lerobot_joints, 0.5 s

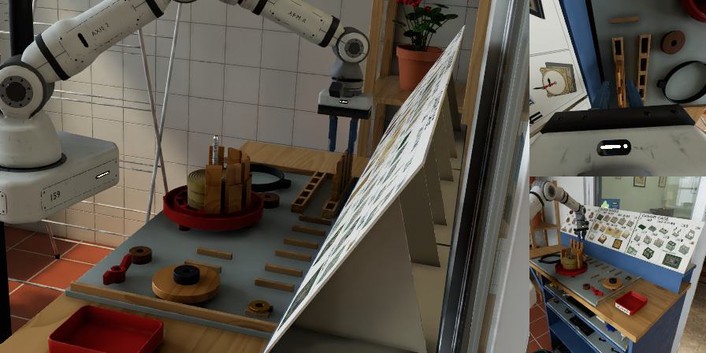R joints -31 49 66 0 64 -68, 643 349 156, 1 0 -100, -99 -15 -1, 30. Torso joints 549. Base. Camera 1110 -1098 604, -39 86 -33, 90 43 6
{"j1.pos": -31.0, "j2.pos": 49.0, "j3.pos": 66.2, "j4.pos": -0.3, "j5.pos": 64.2, "j6.pos": -67.7, "grip.pos": 27, "t1.pos": 548.6, "forward.pos": 0.0, "left.pos": 0.0, "turn_left.pos": 0.0}

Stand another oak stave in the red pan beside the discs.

{"j1.pos": -30.8, "j2.pos": 51.1, "j3.pos": 67.9, "j4.pos": -0.3, "j5.pos": 60.4, "j6.pos": -67.8, "grip.pos": 27, "t1.pos": 548.6, "forward.pos": 0.1, "left.pos": 0.0, "turn_left.pos": 0.0}
